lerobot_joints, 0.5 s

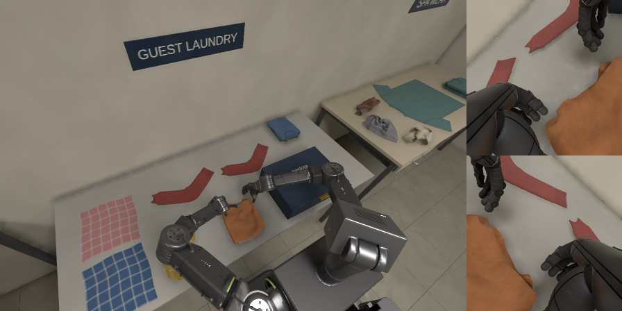R joints 77 38 -98 103 54 -58 67, 514 -81 77, -20 9 -98, 96 20 -18, 61, tips 12 3 105, 17 75 105, 3 76 105, -10 76 103, -23 78 91. L joints 94 31 -122 102 60 -41 74, 516 68 73, -20 -8 -98, -94 29 17, 59, tips 12 -4 105, 18 -75 105, 3 -76 105, -10 -77 102, -23 -76 91. Torso joints 742. Base. Camera 86 314 1116, 54 -34 -77, -49 -87 5
{"right_j1.pos": 76.8, "right_j2.pos": 38.3, "right_j3.pos": -98.0, "right_j4.pos": 103.4, "right_j5.pos": 54.0, "right_j6.pos": -57.9, "right_j7.pos": 67.1, "right_grip.pos": 75, "right_thumb_x.pos": 12.4, "right_thumb_y.pos": 2.5, "right_thumb_z.pos": 104.5, "right_index_x.pos": 17.3, "right_index_y.pos": 75.4, "right_index_z.pos": 105.2, "right_middle_x.pos": 3.4, "right_middle_y.pos": 76.2, "right_middle_z.pos": 105.4, "right_ring_x.pos": -10.3, "right_ring_y.pos": 76.4, "right_ring_z.pos": 102.6, "right_little_x.pos": -23.3, "right_little_y.pos": 77.8, "right_little_z.pos": 90.6, "left_j1.pos": 94.4, "left_j2.pos": 31.3, "left_j3.pos": -122.0, "left_j4.pos": 101.5, "left_j5.pos": 60.0, "left_j6.pos": -41.0, "left_j7.pos": 73.9, "left_grip.pos": 74, "left_thumb_x.pos": 12.3, "left_thumb_y.pos": -3.7, "left_thumb_z.pos": 104.9, "left_index_x.pos": 17.8, "left_index_y.pos": -75.4, "left_index_z.pos": 105.4, "left_middle_x.pos": 3.3, "left_middle_y.pos": -75.9, "left_middle_z.pos": 105.0, "left_ring_x.pos": -10.5, "left_ring_y.pos": -76.6, "left_ring_z.pos": 102.4, "left_little_x.pos": -22.6, "left_little_y.pos": -76.1, "left_little_z.pos": 91.3, "t1.pos": 742.2, "forward.pos": 0.0, "left.pos": 0.0, "turn_left.pos": 0.0}

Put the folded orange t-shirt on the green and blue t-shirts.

{"right_j1.pos": 73.9, "right_j2.pos": 36.3, "right_j3.pos": -97.7, "right_j4.pos": 102.0, "right_j5.pos": 47.4, "right_j6.pos": -57.6, "right_j7.pos": 74.1, "right_grip.pos": 75, "right_thumb_x.pos": 12.4, "right_thumb_y.pos": 2.2, "right_thumb_z.pos": 104.5, "right_index_x.pos": 17.3, "right_index_y.pos": 75.6, "right_index_z.pos": 105.2, "right_middle_x.pos": 3.5, "right_middle_y.pos": 76.9, "right_middle_z.pos": 105.3, "right_ring_x.pos": -10.4, "right_ring_y.pos": 76.2, "right_ring_z.pos": 102.6, "right_little_x.pos": -23.3, "right_little_y.pos": 78.1, "right_little_z.pos": 91.2, "left_j1.pos": 92.6, "left_j2.pos": 28.8, "left_j3.pos": -122.3, "left_j4.pos": 97.7, "left_j5.pos": 57.4, "left_j6.pos": -39.0, "left_j7.pos": 76.7, "left_grip.pos": 75, "left_thumb_x.pos": 12.4, "left_thumb_y.pos": -2.8, "left_thumb_z.pos": 104.8, "left_index_x.pos": 17.7, "left_index_y.pos": -75.8, "left_index_z.pos": 105.3, "left_middle_x.pos": 3.6, "left_middle_y.pos": -76.1, "left_middle_z.pos": 105.2, "left_ring_x.pos": -11.4, "left_ring_y.pos": -77.3, "left_ring_z.pos": 102.3, "left_little_x.pos": -22.9, "left_little_y.pos": -77.8, "left_little_z.pos": 91.0, "t1.pos": 741.0, "forward.pos": 0.0, "left.pos": 0.0, "turn_left.pos": 0.0}
